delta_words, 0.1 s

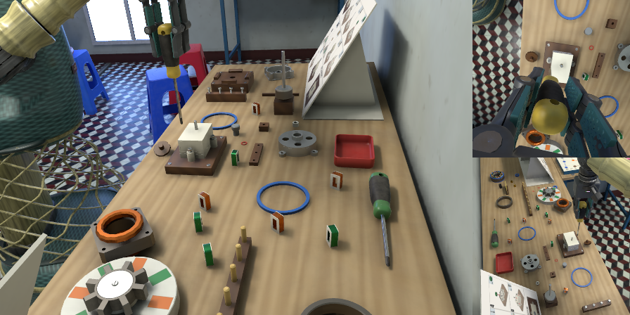R -140 181 746, 0 100 0, 94 0 -34, 31. Camera 423, -4 51 86, 100 8 0

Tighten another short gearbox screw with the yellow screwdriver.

R right 1 near 11 ccw 28 close 9
